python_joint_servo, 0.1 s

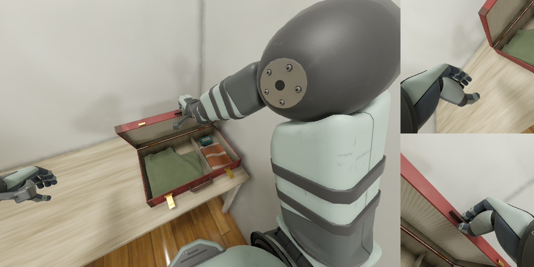R joints 158 -9 7 115 2 26 9, 596 -117 389, 51 6 -86, 85 7 52, 4, tips 12 26 105, 18 42 105, 3 43 104, -11 44 102. L joints 170 66 44 134 78 -6 -24, 398 307 370, 0 1 -100, -100 -9 0, 30, tips 13 -18 104, 18 -61 105, 3 -61 105, -11 -61 103. Torso joints 777. Base. Head -20 46. Camera 126 -28 732, 66 -24 -72, -34 -94 0
right.servo_j([2.755, -0.159, 0.123, 2.008, 0.037, 0.454, 0.158])
right.gripper.move(0.004)
right.move_thumb(0.012, 0.026, 0.105)
right.move_index(0.018, 0.042, 0.105)
right.move_middle(0.003, 0.043, 0.104)
right.move_ring(-0.011, 0.044, 0.102)
left.servo_j([2.964, 1.155, 0.775, 2.339, 1.362, -0.110, -0.424])
left.gripper.move(0.030)
left.move_thumb(0.013, -0.018, 0.104)
left.move_index(0.018, -0.061, 0.105)
left.move_middle(0.003, -0.061, 0.105)
left.move_ring(-0.011, -0.061, 0.103)
torso.move(0.777)
base.move(0.000, 0.000, 0.000)
head.move(-0.349, 0.799)

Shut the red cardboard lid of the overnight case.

right.servo_j([2.712, -0.168, 0.125, 1.947, 0.040, 0.433, 0.162])
right.gripper.move(0.001)
right.move_thumb(0.017, 0.042, 0.100)
right.move_index(0.017, 0.033, 0.102)
right.move_middle(0.004, 0.042, 0.103)
right.move_ring(-0.011, 0.043, 0.102)
left.servo_j([2.960, 1.155, 0.773, 2.332, 1.360, -0.108, -0.429])
left.move_index(0.017, -0.062, 0.105)
base.move(-0.010, -0.003, -0.001)
